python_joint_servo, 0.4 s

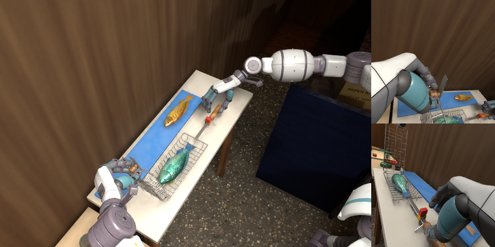R joints 83 47 -73 87 118 -38 -39, 774 -103 81, -3 45 -89, 55 75 36, 45, tips 21 25 153, 33 91 155, 9 91 154. L joints 73 88 -49 102 -55 38 -155, 687 448 342, 13 -80 -59, -99 -16 0, 17, tips 22 -38 154, 30 -76 155, 6 -73 155. Torso joints 490. Base. Camera 260 701 1167, 40 -47 -79, -75 -66 1
right.servo_j([1.442, 0.825, -1.268, 1.516, 2.064, -0.671, -0.681])
right.gripper.move(0.045)
right.move_thumb(0.021, 0.025, 0.153)
right.move_index(0.033, 0.091, 0.155)
right.move_middle(0.009, 0.091, 0.154)
left.servo_j([1.275, 1.535, -0.861, 1.782, -0.957, 0.665, -2.712])
left.gripper.move(0.017)
left.move_thumb(0.022, -0.038, 0.154)
left.move_index(0.030, -0.076, 0.155)
left.move_middle(0.006, -0.073, 0.155)
torso.move(0.490)
base.move(0.000, 0.000, 0.000)

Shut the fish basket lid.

right.servo_j([1.363, 0.810, -1.160, 1.435, 2.141, -0.785, -0.845])
right.move_thumb(0.022, 0.025, 0.153)
right.move_middle(0.009, 0.091, 0.155)
left.servo_j([1.340, 1.465, -0.843, 1.864, -1.261, 0.725, -2.435])
left.gripper.move(0.000)
left.move_thumb(0.023, -0.051, 0.151)
left.move_index(0.030, -0.070, 0.153)
left.move_middle(0.006, -0.069, 0.153)
